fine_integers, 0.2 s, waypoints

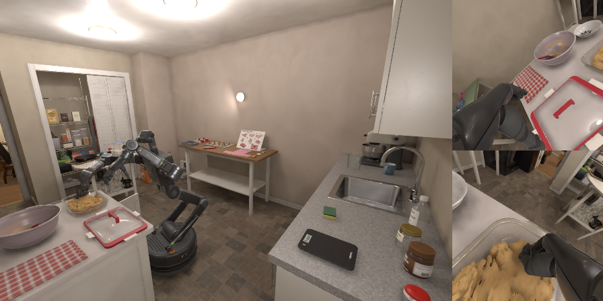R 619 -181 16, 16 27 -95, 20 -95 -24, 0, tips 36 67 99, 21 42 63, 5 39 62, -10 37 58, -22 37 55. L 458 402 317, 0 0 -100, -100 0 0, 96, tips 15 12 123, 21 -106 124, 4 -106 125, -13 -107 122, -28 -104 102. Base. Camera 713 1637 763, -65 -71 -25, -73 68 -2
61932,-18100,1597,-28564,-2626,-2739,0,3640,6707,9890,2051,4181,6318,495,3949,6220,-1017,3727,5802,-2210,3710,5473,45788,40201,31749,22200,-22183,11,9600,1504,1202,12307,2109,-10566,12423,400,-10620,12530,-1254,-10690,12154,-2814,-10436,10222,0,0,0

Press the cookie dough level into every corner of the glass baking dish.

61168,-18408,3883,-28371,-2502,-2546,0,3125,6288,10527,2017,4156,6352,598,4133,6610,-969,3797,5948,-2165,3716,5487,45950,40095,31718,22214,-22196,11,9600,1504,1202,12307,2109,-10566,12423,400,-10620,12530,-1254,-10690,12154,-2814,-10436,10223,-21,-21,-9
